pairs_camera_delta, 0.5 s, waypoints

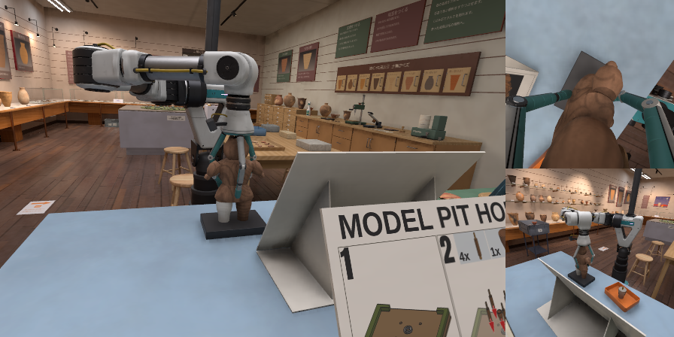R -49 51 739, -7 96 27, -28 -28 92, 54, tips 0 -41 199, 25 15 199, -25 15 198. Base. Camera 349, 6 -96 -26

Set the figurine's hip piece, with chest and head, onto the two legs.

position x=+1 y=+1 z=+1 rotation rx=-0.1 ry=+0.0 rz=-0.1 grip=+9 thumb thumb_x=+0 thumb_y=-6 thumb_z=+0 index index_x=+6 index_y=+4 index_z=+0 middle middle_x=-6 middle_y=+3 middle_z=+0 | base forward=+0 left=+0 turn_left=+0.0
